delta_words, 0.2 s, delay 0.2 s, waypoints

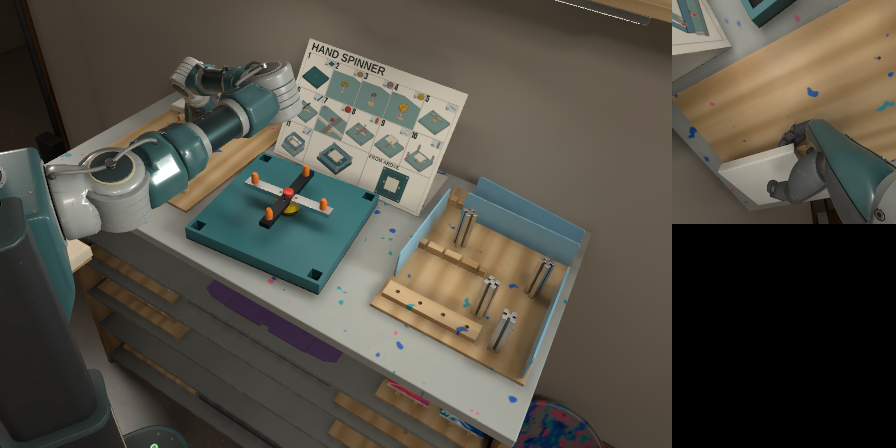R -250 794 1254, 6 36 93, -3 93 -36, 50, tips 15 15 125, 24 79 126, 6 80 125, -10 41 66, -21 40 59. Base. Camera 1708, 6 68 73, 100 -9 0

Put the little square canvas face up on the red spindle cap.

R up 2 tipaway 3 close 1t500500500i500500500m500500500r500500499l500500500 B500500500
